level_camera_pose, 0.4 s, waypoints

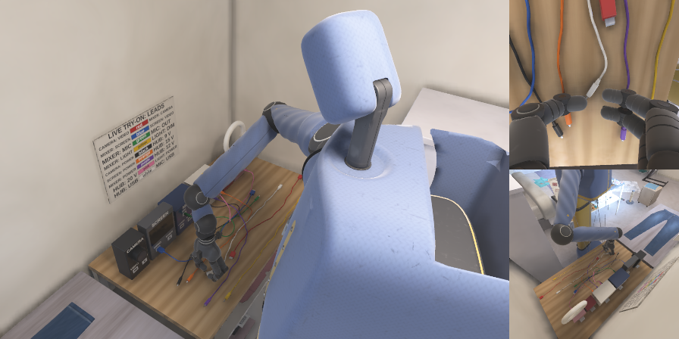R -128 1207 894, 1 100 -3, 82 -3 -58, 21, tips 0 -22 158, 15 21 160, -15 22 160. Base. Camera 1234, 3 61 79, 100 -4 0
R468802474501600497582497442021t500500500i500500500m500500500 B500500500

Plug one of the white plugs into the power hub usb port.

R469801475500600497560498420013t500501501i500499500m500499500
